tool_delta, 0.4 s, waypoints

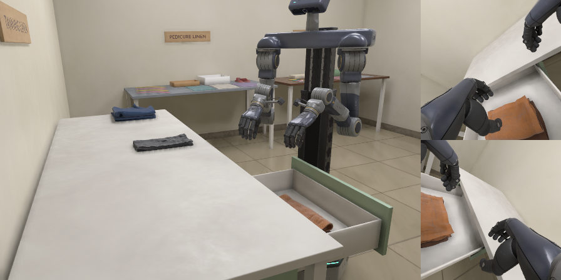R 174 403 1399, -14 98 -16, -45 -20 -87, 52, tips 15 13 124, 21 81 125, 4 80 125, -13 81 122, -27 83 109. L 329 402 1266, -14 98 -15, 79 20 58, 53, tips 15 -13 124, 21 -81 125, 4 -81 125, -12 -81 121, -27 -83 109. Base. Camera 1301, -1 28 96, 100 3 0

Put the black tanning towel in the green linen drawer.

R500500500500500500499t500500500i500500499m500501499r500500500l499499500 L500500500500500500501t500500500i500500500m500500500r500500500l500500500 B488420548
